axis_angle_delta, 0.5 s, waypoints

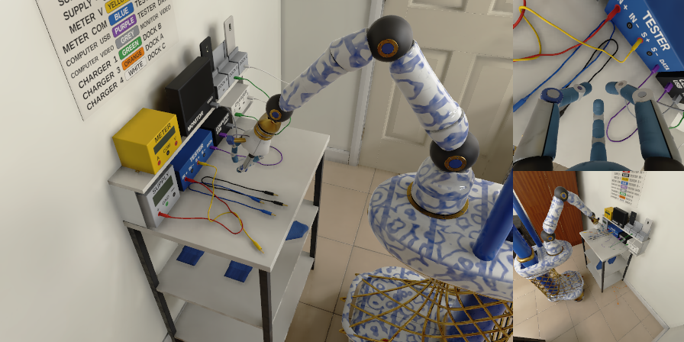R 623 61 912, 48 6 -87, 25 -96 7, 25, tips 0 -20 146, 18 11 147, -18 10 147. Base. Camera 180 912 1749, 31 -67 -67, -92 -38 -4

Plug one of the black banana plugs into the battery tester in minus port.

position: -4.6 0.7 -0.1; rotation: -0.34 0.51 0.79 41.9; gripper: 2.5; thumb: 0.0 0.0 0.0; index: 0.1 0.1 -0.1; middle: 0.0 0.0 -0.1
base: 0.0 0.0 0.0
